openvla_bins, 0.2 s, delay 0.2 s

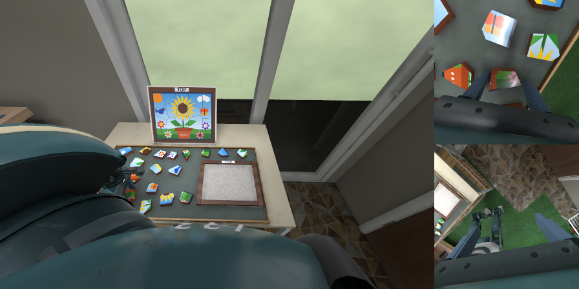R 444 37 88, 0 69 72, 85 38 -37, 110. L -340 199 601, -1 70 72, 8 71 -69, 69. Base. Head 32 46. Camera 1370, 0 -70 -72

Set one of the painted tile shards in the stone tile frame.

128 128 128 128 128 128 255 128 128 128 128 128 129 118 128 128 128 128 128
